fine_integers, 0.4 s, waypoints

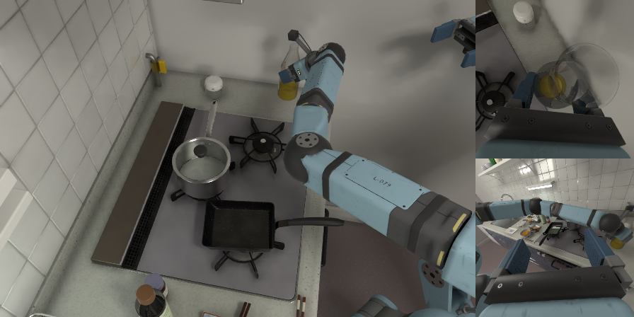R 483 -92 411, 21 97 -7, 98 -22 -4, 94. L 828 69 168, 68 13 -72, 13 -99 -5, 63. Camera 124 743 975, 51 -34 -79, -56 -83 0
48272,-9225,41137,-14407,-11104,-12999,9400,82786,6894,16812,-28228,-1552,-11289,6304

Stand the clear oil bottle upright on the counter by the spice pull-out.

48251,-9232,41149,-14398,-11105,-13000,9400,85007,3905,10656,-28441,-1976,-11770,5308
